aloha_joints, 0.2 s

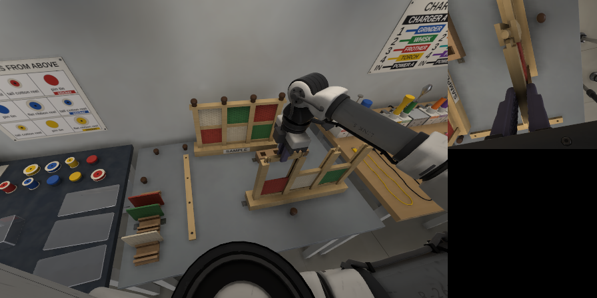R joints 72 102 -82 120 -75 91 -66, 645 -71 1019, 0 1 -100, -90 -43 0, 13. Torso joints 664. Base. Head 14 48. Camera 247 19 1454, 65 16 -74, 24 -97 0
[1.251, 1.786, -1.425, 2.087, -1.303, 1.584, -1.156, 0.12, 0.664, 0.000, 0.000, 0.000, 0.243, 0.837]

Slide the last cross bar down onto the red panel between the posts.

[1.251, 1.765, -1.465, 2.105, -1.348, 1.555, -1.146, 0.00, 0.664, 0.000, 0.000, 0.000, 0.244, 0.837]
